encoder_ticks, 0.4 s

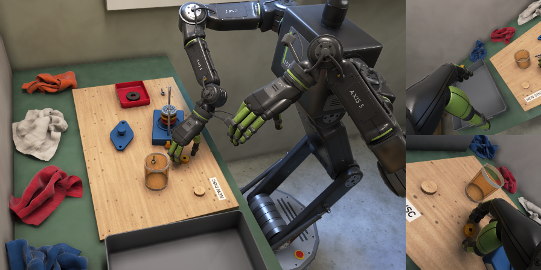R joints 89 14 -115 104 40 -61 93, 462 40 39, 2 1 -100, 95 32 2, 47, tips 15 16 124, 24 78 125, 6 78 125, -10 40 66, -21 39 59. L joints 95 70 -51 121 85 -102 47, 401 303 371, 0 0 -100, -100 0 0, 96, tips 15 12 123, 21 -106 124, 4 -106 125, -13 -107 122, -28 -104 102. Torso joints 462. Base. Camera 778 849 926, -31 -67 -67, -94 34 9
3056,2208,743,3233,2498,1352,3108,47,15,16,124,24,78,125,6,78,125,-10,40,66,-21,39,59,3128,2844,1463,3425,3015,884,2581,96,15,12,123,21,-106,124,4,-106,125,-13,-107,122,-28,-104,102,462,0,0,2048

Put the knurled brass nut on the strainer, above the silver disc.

3046,2207,741,3229,2486,1354,3112,24,16,29,123,23,70,125,6,70,124,-10,41,65,-21,39,58,3128,2844,1463,3426,3015,884,2581,96,15,12,123,21,-106,124,4,-106,125,-13,-107,122,-28,-104,102,462,0,0,2048
